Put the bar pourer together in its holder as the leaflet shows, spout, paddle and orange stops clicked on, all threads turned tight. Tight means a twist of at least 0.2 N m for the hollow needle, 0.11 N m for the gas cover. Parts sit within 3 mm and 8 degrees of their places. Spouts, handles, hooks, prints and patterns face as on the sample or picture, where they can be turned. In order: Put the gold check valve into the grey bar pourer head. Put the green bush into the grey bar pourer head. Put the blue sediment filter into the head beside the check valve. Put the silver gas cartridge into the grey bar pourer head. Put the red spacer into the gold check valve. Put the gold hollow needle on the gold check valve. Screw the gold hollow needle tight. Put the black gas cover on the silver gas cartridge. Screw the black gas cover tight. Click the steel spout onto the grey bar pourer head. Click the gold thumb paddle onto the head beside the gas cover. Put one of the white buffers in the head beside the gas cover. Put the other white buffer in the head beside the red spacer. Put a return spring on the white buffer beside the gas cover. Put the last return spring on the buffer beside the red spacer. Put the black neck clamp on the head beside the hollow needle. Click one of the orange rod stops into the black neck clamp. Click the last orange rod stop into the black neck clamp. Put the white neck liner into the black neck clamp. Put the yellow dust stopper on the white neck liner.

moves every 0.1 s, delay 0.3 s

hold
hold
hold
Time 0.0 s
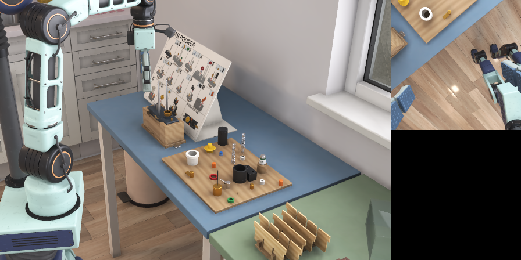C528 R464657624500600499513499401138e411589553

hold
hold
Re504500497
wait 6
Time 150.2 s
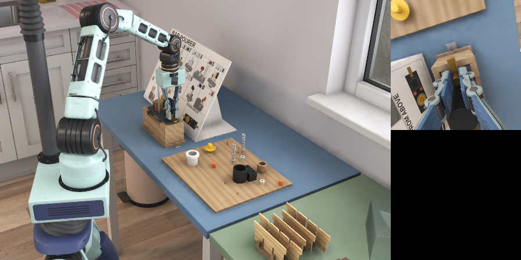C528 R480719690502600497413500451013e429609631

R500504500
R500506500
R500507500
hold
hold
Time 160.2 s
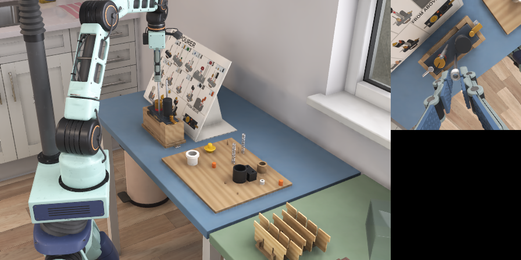C528 R467686704500600500508500400015e430604625

R500525500
R500527500
R500528500
R500528500
R500527500
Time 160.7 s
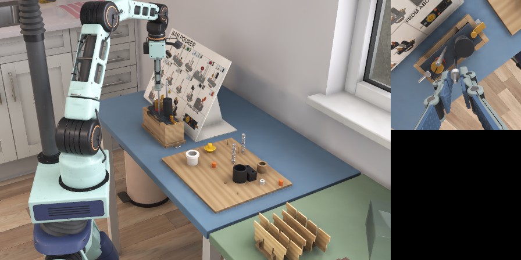C528 R467696704500600500508500400015e431606626

R500526500
R500524500
R500519500
R500513500
R500506500
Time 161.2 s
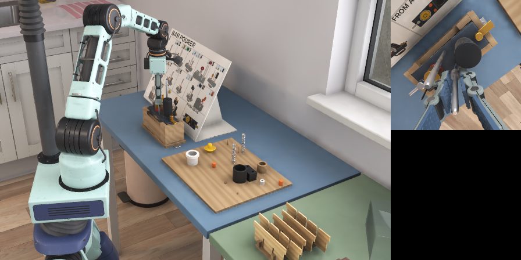C528 R467711704500600500508500400015e432609630

hold
hold
R500500500500500500510
R500500500500500500505
hold
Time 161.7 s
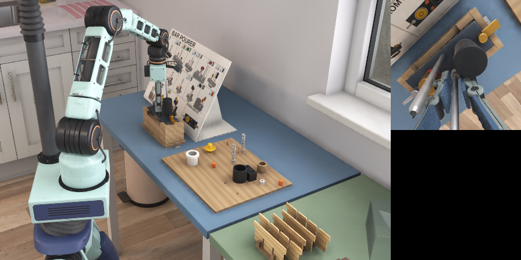C528 R467717704500600500508500400015e432610631

hold
hold
hold
R500491500
R500481500
R500468500
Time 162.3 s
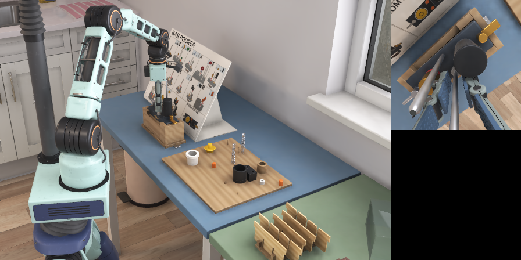C528 R467717704500600500508500400020e432610631

R500459500
R500451500
R500449499e494492491
R502451498
R503458496
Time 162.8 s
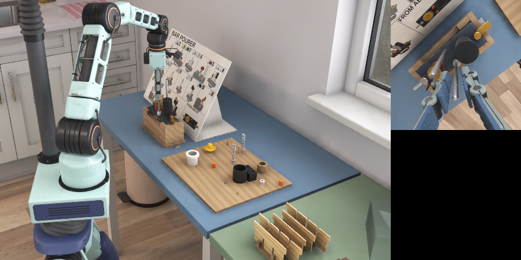C528 R467698704500600501508501400020e431606626

R510471491
R517484485499500500504
R524500477
R530512472500501500500
R535518468
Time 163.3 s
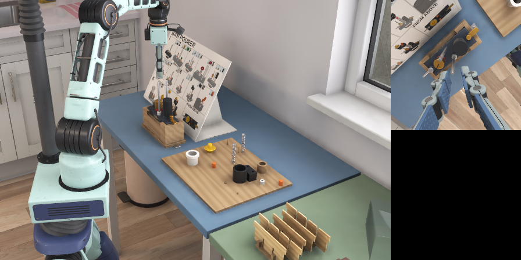C528 R470679701500600500508500400020e430603622

R536519467500501499500
R536520465500502499500
R536519466
R536520466500501500500
R537520466
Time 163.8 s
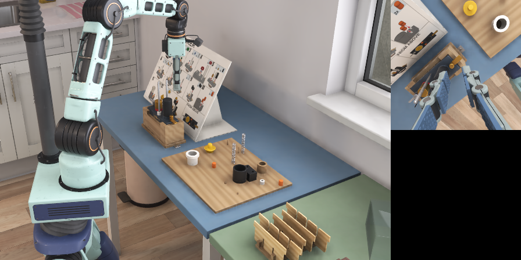C528 R487687685500600500506500400024e435600616

R536520466499501500500
R536520465
R536520467500501499500
R536519466500502499500
R536519466
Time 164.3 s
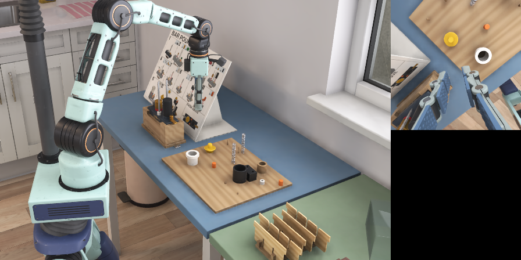C528 R507698666499600500504500400024e442600612

R537520466
R536520466500501500500
R536519466500502499500
R537519466e523514499
R536520466500501499500e525516499
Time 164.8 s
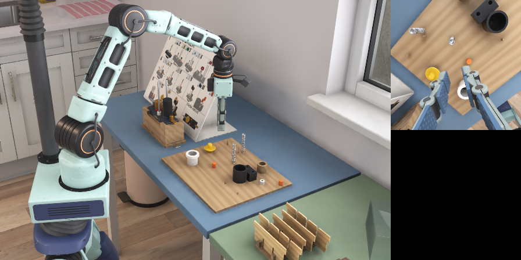C528 R527708647499600500502500400024e453603611

R536520466500501500500
R536519466500502500500
R536521466
R534523468500501499500
R525525477
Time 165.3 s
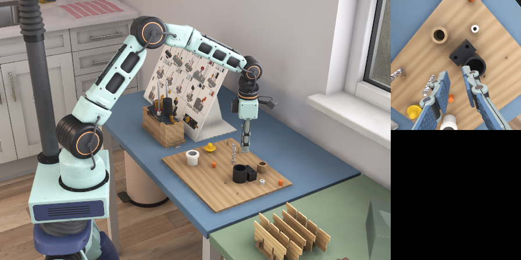C528 R547719629499600500499500400024e468612609

R517526484
R508522493
R503516498
R500508500
R500503500
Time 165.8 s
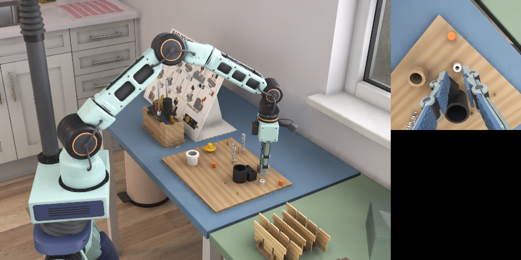C528 R561733615499600500498500400024e483624605

hold
hold
R499503500
R499508500
R500512500500501500500
R500513500
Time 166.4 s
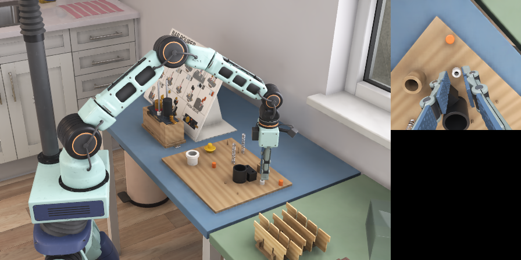C528 R561736615500600500498500400024e484625606

R499511500
R500507500
R501504500
R500502500
hold
